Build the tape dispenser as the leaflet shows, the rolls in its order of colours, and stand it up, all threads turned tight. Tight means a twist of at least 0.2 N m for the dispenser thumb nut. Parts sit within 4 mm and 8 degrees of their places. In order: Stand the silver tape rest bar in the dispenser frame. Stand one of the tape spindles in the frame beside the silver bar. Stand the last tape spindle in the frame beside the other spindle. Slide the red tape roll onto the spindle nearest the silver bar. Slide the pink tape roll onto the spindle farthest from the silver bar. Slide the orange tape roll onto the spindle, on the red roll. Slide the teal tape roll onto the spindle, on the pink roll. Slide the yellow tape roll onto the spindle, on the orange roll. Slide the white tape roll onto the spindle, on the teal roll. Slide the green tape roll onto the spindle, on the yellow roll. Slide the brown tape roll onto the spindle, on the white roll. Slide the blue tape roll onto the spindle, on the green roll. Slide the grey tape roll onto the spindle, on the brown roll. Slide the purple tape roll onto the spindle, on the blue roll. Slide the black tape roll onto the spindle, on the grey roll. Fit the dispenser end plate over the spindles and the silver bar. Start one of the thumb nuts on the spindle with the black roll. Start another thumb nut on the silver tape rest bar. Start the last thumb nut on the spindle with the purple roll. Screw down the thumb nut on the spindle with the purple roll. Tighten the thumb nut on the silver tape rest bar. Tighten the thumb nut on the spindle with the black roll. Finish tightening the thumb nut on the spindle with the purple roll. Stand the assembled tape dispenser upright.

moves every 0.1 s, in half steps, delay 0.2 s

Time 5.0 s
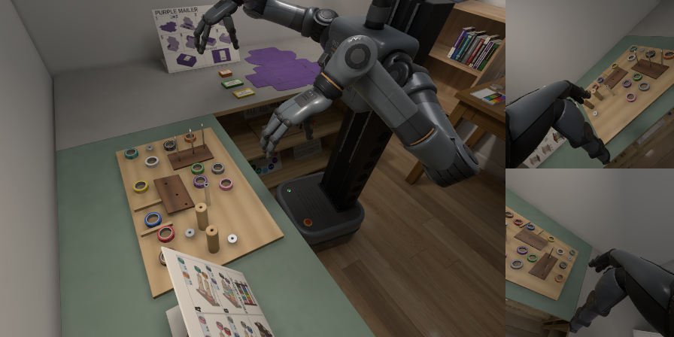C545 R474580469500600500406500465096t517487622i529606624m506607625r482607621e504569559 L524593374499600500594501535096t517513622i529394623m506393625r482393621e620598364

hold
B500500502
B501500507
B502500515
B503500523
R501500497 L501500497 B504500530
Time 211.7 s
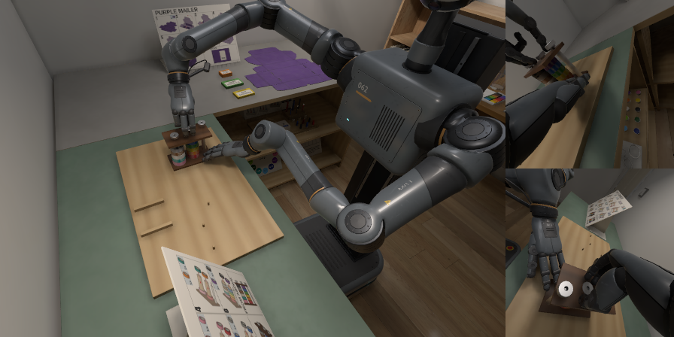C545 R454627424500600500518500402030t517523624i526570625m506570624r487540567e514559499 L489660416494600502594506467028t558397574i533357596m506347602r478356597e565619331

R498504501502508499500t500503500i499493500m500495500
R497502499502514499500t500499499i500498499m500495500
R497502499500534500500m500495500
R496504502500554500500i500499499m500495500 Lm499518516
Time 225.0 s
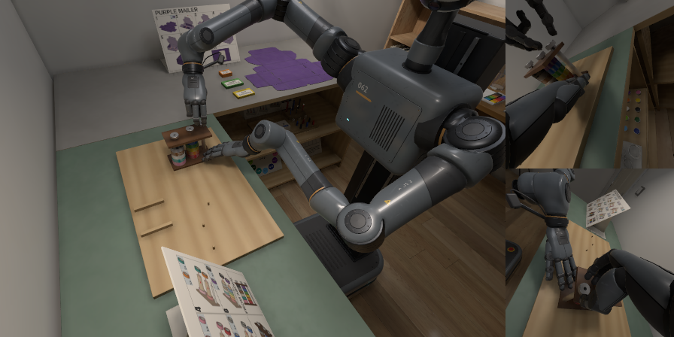C545 R462623433499600501521501402029t516524623i526570624m506569624r487540567e524555508 L489660416494600502594506467028t558397574i533357596m506347601r478356597e565619331

R497502499501384497500 Lm499516515
R497502499504386498500e449510416 Lm499516515
R498506501504384498500 Lm499516515
R498506501504392498500e474506439 Lm499517515
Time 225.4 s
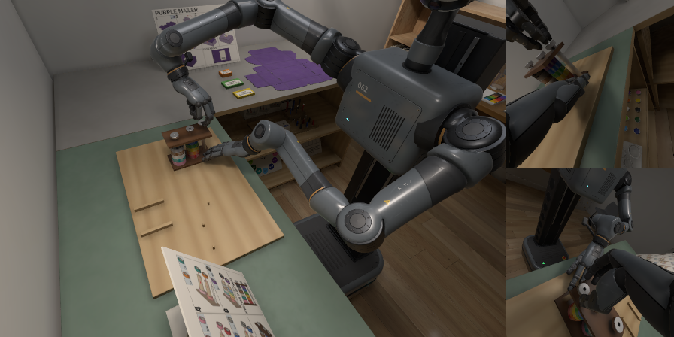C545 R462623433499600499588501453029t516524623i526570624m506569624r487540567e510556491 L489660416494600502594506467028t558397574i533357596m506347601r478356597e565619331

R498516501504424498500 Lm499517515
R497520499503458501500 Lm499517515
R496514502503480501500 Lm499516515
Lm499517515
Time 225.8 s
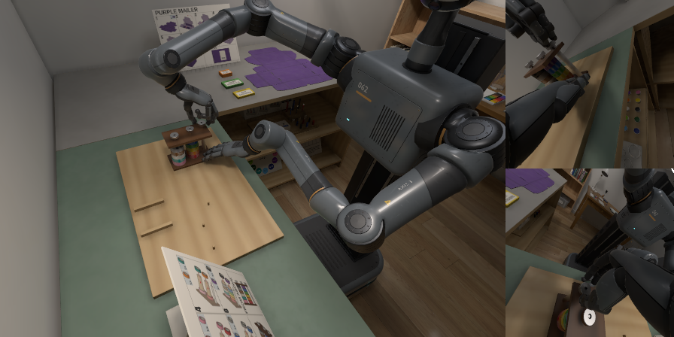C545 R462626433500600500598500519029t516524623i526570624m506569624r487540567e504558479 L489660416494600502594506467028t558397574i533357596m506347601r478356597e565619331

Lm499516515
R497502499 Lm499517515
Rt500502500i500498500m500498500 Lm499517515
R498504501500502500500t500504500i500496500m500496500 Lm499517515
R498506501499506498500 Lm499516515
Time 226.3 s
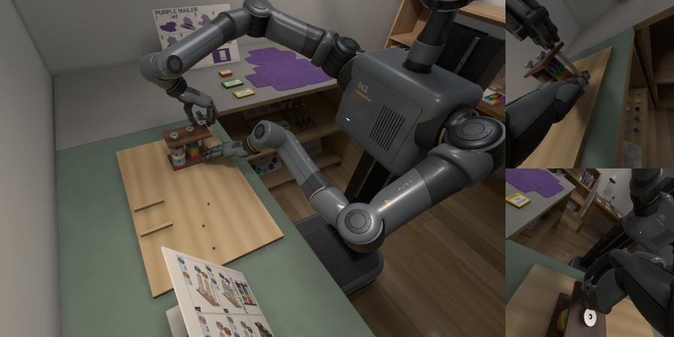C545 R462626433499600501597500524029t516524623i526570624m506569624r487540567e503559478 L489660416494600502594506467028t558397574i533357596m506347601r478356597e565619331

R496506502499510498500t500503500i500496500m500496500 Lm499516515
R497504499500516500500t500498500i500496500m500496500 Lm499516515
R497502499500536500500i500496500 Lm499517516
R498502501500560500500i500496500m500496500 Lm499517516
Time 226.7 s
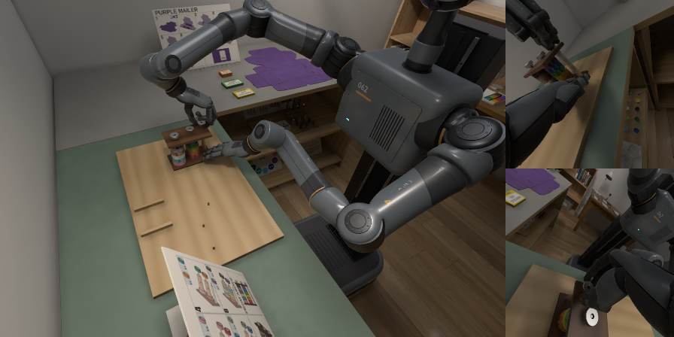C545 R462627433500600500598500518021t516527623i525565624m506565624r487540567e503559478 L489660416494600502594506467028t558397574i533357596m506347601r478356597e565619331

R498502501500586500500t500501500i500500499m500501500e520492544 Lm499517516
R497502499500606500500t501506499i500498499m500499499r500500499 Lm499517516
R496502500498614501500t501511498i500496499m500497498r500500497e544484574 Lm499517515
R496502500497616499500t501513497i500494499m500495498 Lm499517515
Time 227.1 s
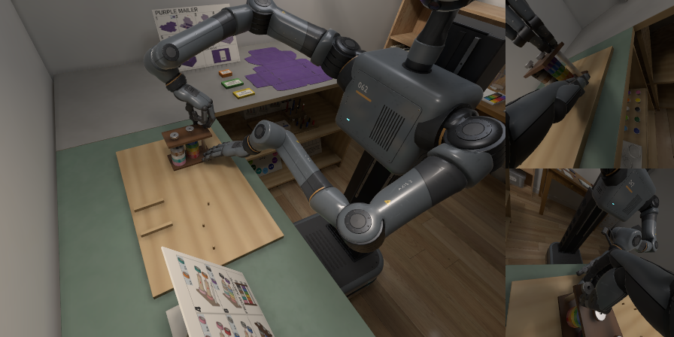C545 R462627433499600501594501466021t516525623i525564624m506563624r487540567e506559484 L489660416494600502594506467028t558397574i533357596m506347601r478356597e565619331

R497500499497614499500t501510498r500500497 Lm499517515
R497502499498608501500t501510498i499493498m500494498r500500497 Lm499517515
R497502499498594501500r500500497 Lm499517515
R497502499498582501500r500500497 Lm499516515
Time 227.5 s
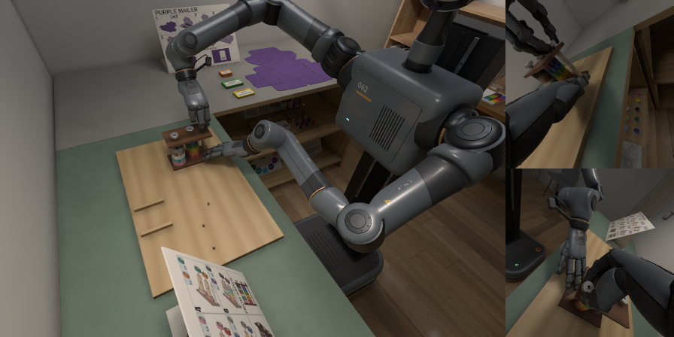C545 R462627433500600502535501406018t516529623i525563624m506563624r487540563e517556501 L489660416494600502594506467028t558397574i533357596m506347601r478356597e565619331

R496502500498572501500r500500497 Lm499516515
R496502500498564501500 Lm499516515
R496502500500560500500t502511497r500501498 Lm499517515
R496502500500558500500 Lm499517516
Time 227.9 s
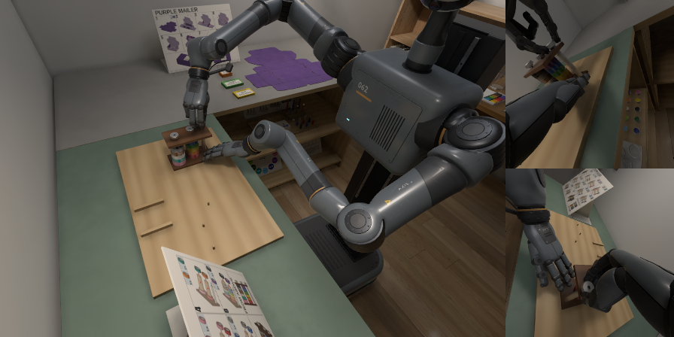C545 R462627433500600501476501403017t516528623i525562624m506562624r487540559e529556512 L489660416494600502594506467028t558397574i533357596m506347601r478356597e565619331

R496504500500560500500 Lm499517516
R496504500500564500500r500501498 Lm499517516
R496502500500568500500t502510498i500495499m500496499 Lm499517516
R497502499500574500500t502511497m500495498r500501499 Lm499517516
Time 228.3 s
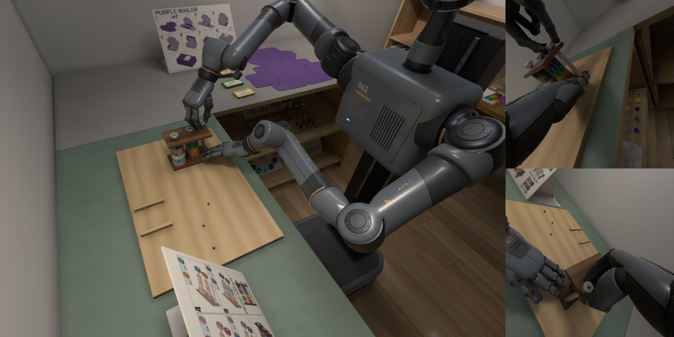C545 R462627432499600500436500423017t516529623i525562624m506562624r487541558e535557516 L489660416494600502594506467028t558397574i533357596m506347601r478356597e565619331

R497502499500580500500i500494498 Lm499517515
R496502500500588500500r500501500 Lm499517515
R496502500500600500500e446490460 Lm499517515
R496502500500608500500 Lm499517515
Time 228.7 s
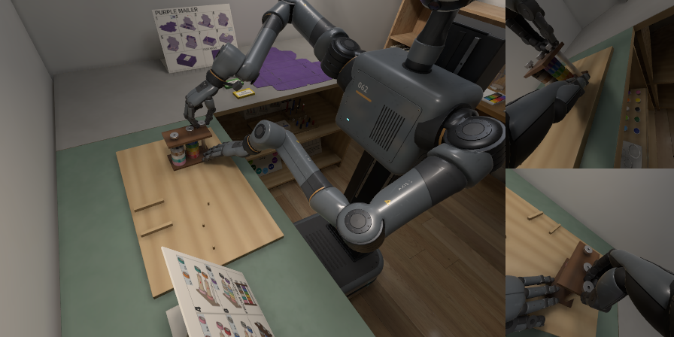C545 R462627432500600500405500470017t516529623i525563624m506562624r486542557e534558516 L489660416494600502594506467028t558397574i533357596m506347602r478356597e565619331

R496502500500612500500e426480423 Lm499517515
R496502502502616499500 Lm499517515
R496500502502614499500 Lm499517515
R496502502501614497500e445490411 Lm499517515
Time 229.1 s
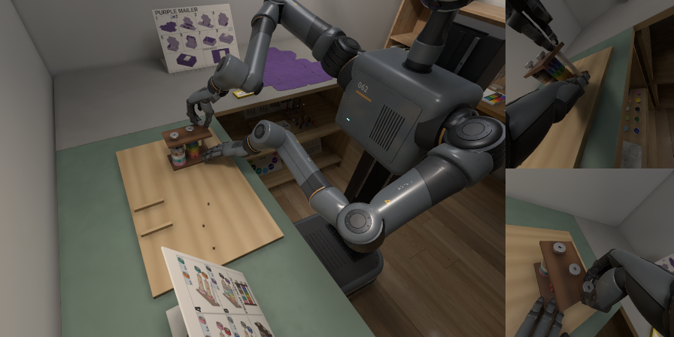C545 R462627432499600499413500549017t516528623i525562624m506562624r486543556e520555505 L489660416494600502594506467028t558397574i533357596m506347601r478356597e565619331

R498502501501612497500 Lm499517515
R497500499503600496500 Lm499516515
R497500499503560496500 Lm499516515
Lm499516515
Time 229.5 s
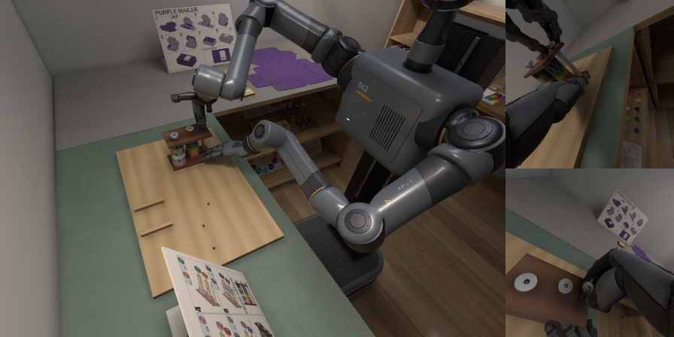C545 R462627433499600500479500598017t516528623i525562624m506562624r486543556e508553487 L489660416494600502594506467028t558397574i533357596m506347601r478356597e565619331

Lm499517515
Rt503509498i500496499m500496499 Lm499517515
Rt502507498i500497499m500497499 Lm499517516
R498498501500498500500t500502500i500499500m500499500 Lm499517515
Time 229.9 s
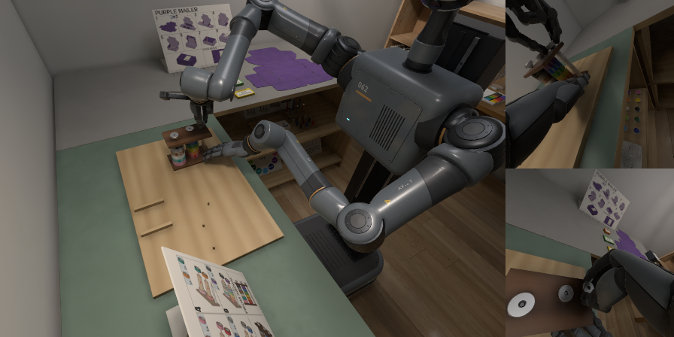C545 R462627433500600500496500600017t516528623i525562624m506562624r486543556e506554482 L489660416494600502594506467028t558397574i533357596m506347601r478356597e565619331

R498496501500494500500t500499500i500501500m500501500 Lm499517515
R497490499500488500500t500499500i500501500 Lm499517516
R497486499500476500500t500499500i500502500m500502500 Lm499517515
R499488498500450500500t500498500i500502500m500502500e520486530 Lm499517515
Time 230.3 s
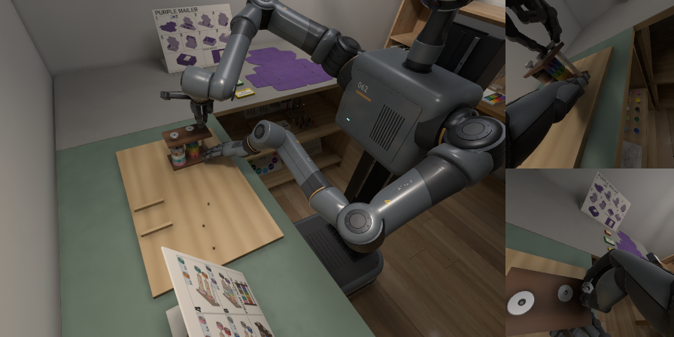C545 R462626433500600501493499600020t516526623i525563624m506563624r486543556e506554482 L489660416494600502594506467028t558397574i533357596m506347601r478356597e565619331

R498492501499424498500t500497500i500505500m500505500r500499502 Lm499517515
R498498501499404498500i500505500m500505500r500498506 Lm499517516
R498502501500392500500t501499500r500497507 Lm499517516
R498502501498386501500m500502500r500498506 Lm499517516
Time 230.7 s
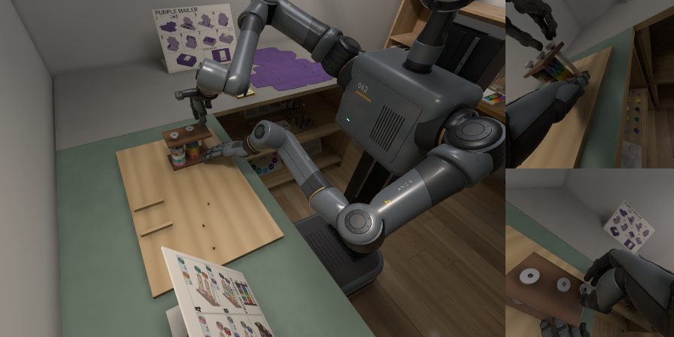C545 R461623432500600500450500587026t516524623i525567624m506567624r487542557e510552489 L489660416494600502594506467028t558397574i533357596m506347601r478356597e565619331

R497502499498384501500i500501500r500499504 Lm499517516
R500504500500386500500r500500503 Lm499517515
R498504501500388500500 Lm499517515
R496502500497396499500 Lm499517515
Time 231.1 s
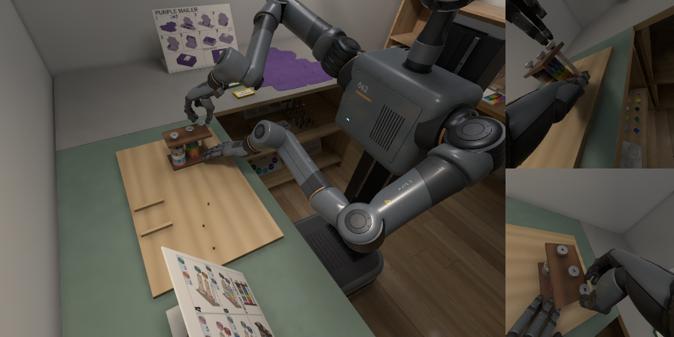C545 R462624432500600501402500518029t517524623i526569624m506570624r487540565e523556507 L489660416494600502594506467028t558397574i533357596m506347601r478356597e565619331

R496500502497406499500 Lm499517515
R496502502497416499500 Lm499517515
R496502500497420499500 Lm499516515
R496502500499422498500 Lm499516515
